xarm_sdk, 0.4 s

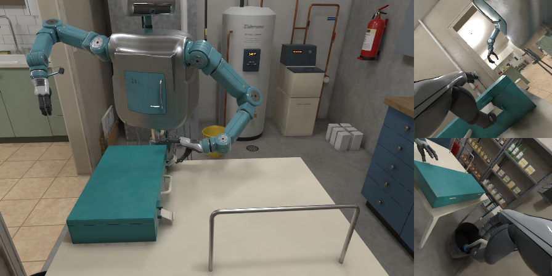R 334 -360 1043, 0 0 -100, 82 57 1, 34, tips 15 23 124, 21 71 125, 4 71 126. L 294 190 884, 25 -68 -69, -24 65 -72, 96, tips 15 -17 125, 25 -133 108, 4 -139 114. Base. Camera 1232 596 1477, -86 -23 -45, -27 96 1
right.set_servo_cartesian([333.7, -359.6, 1043.2, 179.7, -0.1, 124.8])
right.set_gripper_position(298)
right.move_thumb(15.1, 22.6, 124.0)
right.move_index(20.8, 71.1, 125.3)
right.move_middle(3.9, 71.3, 125.5)
left.set_servo_cartesian([293.8, 189.8, 884.3, -133.7, -0.1, -159.7])
left.set_gripper_position(850)
left.move_thumb(14.8, -16.9, 124.8)
left.move_index(24.8, -132.6, 108.2)
left.move_middle(4.2, -139.2, 114.1)
base.move(0.0, 0.0, 0.0)

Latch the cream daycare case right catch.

right.set_gripper_position(300)
right.move_thumb(15.3, 22.5, 124.5)
right.move_index(20.8, 71.2, 125.3)
right.move_middle(4.0, 71.4, 125.5)
left.set_servo_cartesian([296.2, 183.8, 894.7, -135.7, -0.1, -159.7])
left.move_thumb(15.1, -18.3, 124.2)
left.move_index(25.1, -133.0, 107.8)
left.move_middle(4.2, -139.4, 114.0)
base.move(0.0, -0.2, 0.0)
